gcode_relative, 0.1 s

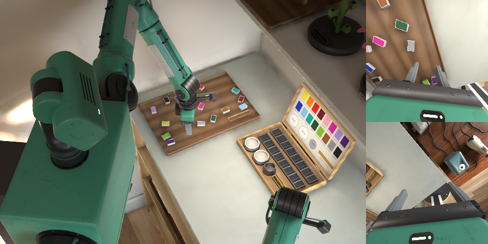R 541 51 237, 0 0 -100, 0 -100 0, 110. L 226 578 59, 1 0 -100, 5 -100 1, 45. Camera 400 -592 1509, -11 63 -77, 99 12 -4

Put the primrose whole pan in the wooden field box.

T1 G91 G1 X0.0 Y-0.1 Z0.0
T2 G91 G1 X-23.1 Y10.0 Z-0.4 A-0.1 B0.1 C1.3 S44.7
